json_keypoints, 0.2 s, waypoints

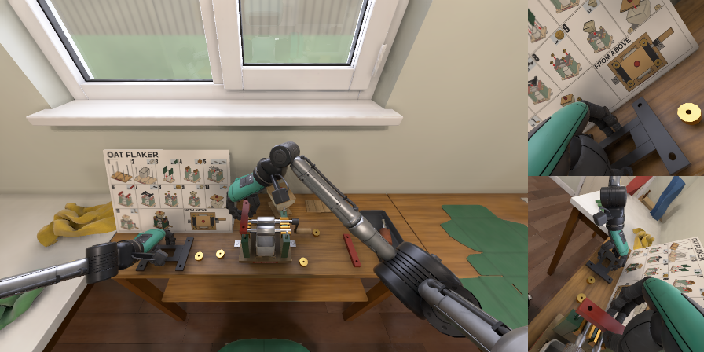R 418 57 171, 1 0 -100, -3 100 0, 14, tips 15 30 124, 24 60 125, 6 59 125, -10 43 56, -22 41 51. L 378 318 21, 3 -1 -100, -100 0 -3, 48, tips 14 -15 124, 24 -79 126, 6 -79 126, -10 -43 56, -22 -42 51. Head 0 38. Camera 110 0 585, 75 0 -66, 0 -100 0
{"right": {"points": [417.3, 56.8, 291.0, 418.8, 39.8, 171.0, 417.8, 73.9, 171.0], "thumb": [15.2, 30.4, 124.2], "index": [23.5, 60.0, 124.9], "middle": [5.6, 59.2, 125.0], "ring": [-9.7, 43.1, 55.7], "little": [-21.8, 41.4, 51.3]}, "left": {"points": [374.3, 319.2, 141.1, 343.6, 318.4, 20.2, 412.0, 318.6, 22.2], "thumb": [14.3, -15.4, 124.1], "index": [23.5, -78.8, 125.6], "middle": [5.7, -78.9, 125.7], "ring": [-9.9, -42.8, 55.8], "little": [-21.8, -41.6, 51.1]}, "head": [0.000, 0.664]}

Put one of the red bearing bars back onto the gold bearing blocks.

{"right": {"points": [415.8, 56.9, 285.7, 418.0, 46.7, 165.7, 417.2, 67.2, 165.7], "thumb": [17.2, 56.4, 114.2], "index": [21.6, 48.1, 120.4], "middle": [5.2, 46.1, 119.0], "ring": [-9.8, 42.4, 55.8], "little": [-21.5, 41.4, 51.3]}, "left": {"points": [374.2, 319.1, 141.4, 350.8, 318.3, 20.7, 404.7, 318.5, 22.2], "thumb": [16.3, -37.5, 120.1], "index": [22.9, -67.9, 123.6], "middle": [5.0, -67.6, 122.5], "ring": [-10.0, -43.1, 55.5], "little": [-21.4, -41.6, 51.2]}, "head": [-0.001, 0.665]}
